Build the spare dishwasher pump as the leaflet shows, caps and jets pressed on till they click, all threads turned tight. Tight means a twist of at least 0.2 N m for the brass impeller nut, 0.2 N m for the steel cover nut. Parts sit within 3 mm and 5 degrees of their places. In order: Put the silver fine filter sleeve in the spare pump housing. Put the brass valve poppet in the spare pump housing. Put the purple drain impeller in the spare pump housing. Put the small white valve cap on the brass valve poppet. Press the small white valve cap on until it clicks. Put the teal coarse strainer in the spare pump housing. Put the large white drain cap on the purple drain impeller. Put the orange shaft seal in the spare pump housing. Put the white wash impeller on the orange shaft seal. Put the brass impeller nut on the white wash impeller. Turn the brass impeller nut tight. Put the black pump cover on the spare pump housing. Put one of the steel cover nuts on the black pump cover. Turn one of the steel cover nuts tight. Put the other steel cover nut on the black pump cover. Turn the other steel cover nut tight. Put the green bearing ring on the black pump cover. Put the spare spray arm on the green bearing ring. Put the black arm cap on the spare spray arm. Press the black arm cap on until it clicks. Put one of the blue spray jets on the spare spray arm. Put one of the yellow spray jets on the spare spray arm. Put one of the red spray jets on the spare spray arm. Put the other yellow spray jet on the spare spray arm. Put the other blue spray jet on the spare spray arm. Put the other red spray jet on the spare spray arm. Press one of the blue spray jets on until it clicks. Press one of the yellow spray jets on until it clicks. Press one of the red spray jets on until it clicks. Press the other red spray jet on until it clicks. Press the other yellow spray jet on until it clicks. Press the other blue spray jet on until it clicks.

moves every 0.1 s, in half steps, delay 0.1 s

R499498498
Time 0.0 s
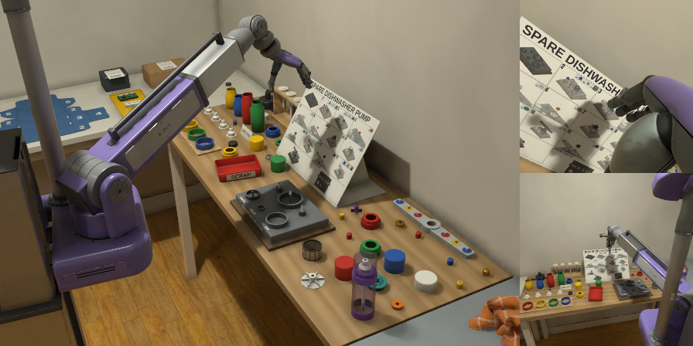C530 R514669674500600500595500530093t515490622i521603619m504605623r487605619l472601598e473627644

Rm500499500
Ri498500500m500485501r500493502l500498501
Ri496500500m500461494r500464501l501481507
Ri495500500m501442477r501442485l504457503
Rm502449466r503439464l509440482
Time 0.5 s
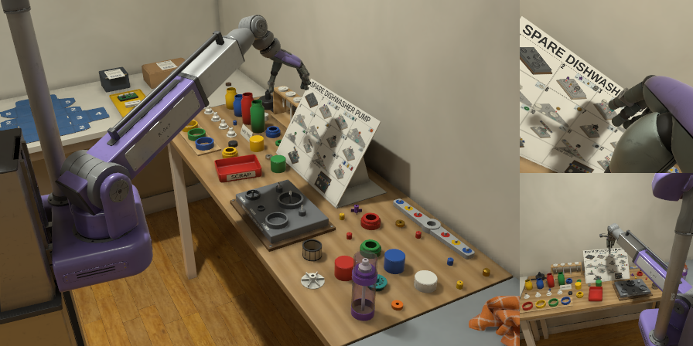C530 R514669674500600500595500530080t515490622i518603619m504567617r487571621l473582605e473627644

Rm502470470r504461462l509452467
Rr503484472l507474470
Rm501497493r501497489l503492483
Rr500499495l502498495
